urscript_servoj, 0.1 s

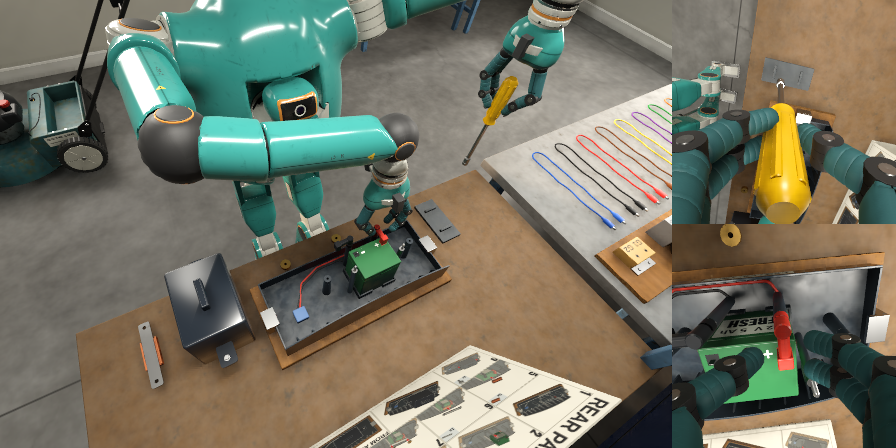R joints 105 27 -83 89 97 -78 -5, 427 69 164, 6 6 -100, 4 100 6, 28, tips 0 -23 146, 12 22 147, -12 22 147. L joints 109 87 -72 103 -64 106 54, 390 318 364, 0 0 -100, 99 16 0, 13, tips 0 16 145, 12 -12 145, -12 -16 146. Torso joints 486. Base. Camera 704 -227 742, -46 31 -83, 47 88 6
servoj([1.8371, 0.4701, -1.4485, 1.5513, 1.6969, -1.3574, -0.0804]) # right
rq_move(199) # right
set_thumb([0.000, -0.023, 0.146]) # right
set_index([0.012, 0.022, 0.147]) # right
set_middle([-0.012, 0.022, 0.147]) # right
servoj([1.9042, 1.5100, -1.2601, 1.7992, -1.1221, 1.8462, 0.9427]) # left
rq_move(229) # left
set_thumb([0.000, 0.016, 0.145]) # left
set_index([0.012, -0.012, 0.145]) # left
set_middle([-0.012, -0.016, 0.146]) # left
set_torso([0.486])
set_base([0.000, 0.000, 0.0000])

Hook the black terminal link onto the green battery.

servoj([1.8628, 0.5085, -1.4386, 1.5874, 1.7217, -1.3823, 0.1896]) # right
rq_move(192) # right
set_thumb([0.000, -0.024, 0.146]) # right
set_index([0.012, 0.024, 0.147]) # right
set_middle([-0.012, 0.024, 0.147]) # right
servoj([1.9049, 1.5092, -1.2599, 1.7994, -1.1216, 1.8469, 0.9439]) # left
rq_move(255) # left
set_thumb([0.000, -0.004, 0.136]) # left
set_index([0.012, 0.000, 0.140]) # left
set_middle([-0.012, 0.004, 0.137]) # left
set_base([0.000, 0.000, 0.0002])
